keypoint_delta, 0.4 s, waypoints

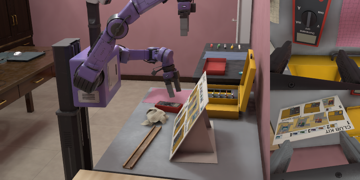R 200 266 1533, 0 100 0, 19 0 98, 94. L 191 657 1863, 23 96 -12, 45 0 89, 90. Base. Camera 756, -1 32 95, 100 4 0

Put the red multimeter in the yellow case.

R503501499499500501499500501 L502501499499500501499500501 B467500506
